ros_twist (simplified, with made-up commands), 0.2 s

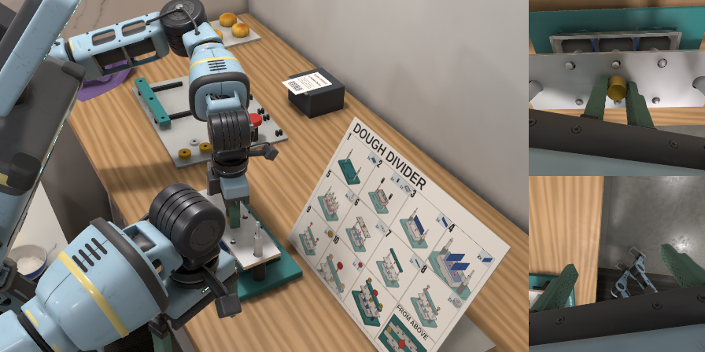R 468 -363 1058, 0 0 -100, -64 -77 0, 110. L 486 47 914, 0 0 -100, 26 -97 0, 24. Base. Camera 577 -953 1789, -2 79 -61, 100 2 -1

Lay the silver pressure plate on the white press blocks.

right_twist: {linear: {x: 0.000, y: 0.000, z: 0.000}, angular: {x: 0.00, y: 0.00, z: 0.00}}
right_gripper: {position: 0.110}
left_twist: {linear: {x: 0.000, y: 0.000, z: 0.000}, angular: {x: 0.00, y: 0.00, z: 0.00}}
left_gripper: {position: 0.042}
cmd_vel: {linear: {x: 0.000, y: 0.000}, angular: {z: 0.00}}
